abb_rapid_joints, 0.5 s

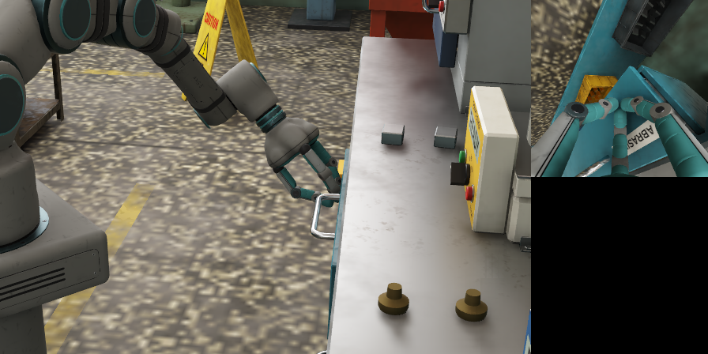R joints -28 66 25 43 -53 59 107, 768 133 693, 34 -60 -72, 58 -47 66, 6, tips 0 -13 179, 11 7 179, -11 8 179. Camera -320 -1046 1444, 56 72 -41, 79 -61 1
MoveAbsJ [-28.1,65.8,24.7,42.7,-53.2,59.5,106.6], vmax, fine, tool0;
g_MoveTo 6.1;
Set_thumb [0.0,-12.8,179.1];
Set_index [10.5,6.5,178.7];
Set_middle [-10.8,7.8,179.1];

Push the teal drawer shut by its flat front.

MoveAbsJ [-25.6,69.7,21.9,39.4,-53.6,59.2,103.5], vmax, fine, tool0;
g_MoveTo 10.7;
Set_thumb [0.0,-13.5,179.1];
Set_index [14.5,11.5,180.7];
Set_middle [-11.3,7.0,179.5];
